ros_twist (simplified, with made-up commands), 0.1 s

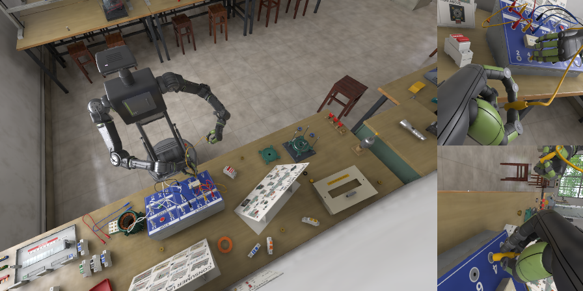R 545 123 871, 62 37 -69, -54 84 -4, 2, tips 14 38 124, 21 55 126, 4 54 126, -13 47 121, -28 49 109. L 375 296 875, -5 -86 -50, -100 6 -2, 0, tips 20 -35 106, 27 -55 107, 6 -45 63, -10 -43 56, -22 -42 51. Base. Camera 1064 92 2018, -47 19 -86, 44 89 -4

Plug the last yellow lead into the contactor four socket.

right_twist: {linear: {x: 0.013, y: -0.004, z: -0.025}, angular: {x: 0.00, y: 0.00, z: 0.00}}
right_gripper: {position: 0.000}
right_thumb: {thumb_x: 0.005, thumb_y: 0.010, thumb_z: -0.005}
right_index: {index_x: 0.000, index_y: -0.010, index_z: 0.000}
right_middle: {middle_x: 0.000, middle_y: 0.000, middle_z: 0.000}
right_ring: {ring_x: 0.000, ring_y: 0.000, ring_z: 0.000}
right_little: {little_x: 0.000, little_y: 0.000, little_z: 0.000}
left_twist: {linear: {x: -0.005, y: 0.000, z: 0.002}, angular: {x: 0.00, y: 0.00, z: 0.00}}
left_gripper: {position: 0.000}
left_thumb: {thumb_x: 0.000, thumb_y: 0.000, thumb_z: 0.000}
left_index: {index_x: 0.000, index_y: 0.000, index_z: 0.000}
left_middle: {middle_x: 0.000, middle_y: 0.000, middle_z: 0.000}
left_ring: {ring_x: 0.000, ring_y: 0.000, ring_z: 0.000}
left_little: {little_x: 0.000, little_y: 0.000, little_z: 0.000}
cmd_vel: {linear: {x: 0.000, y: 0.000}, angular: {z: 0.00}}
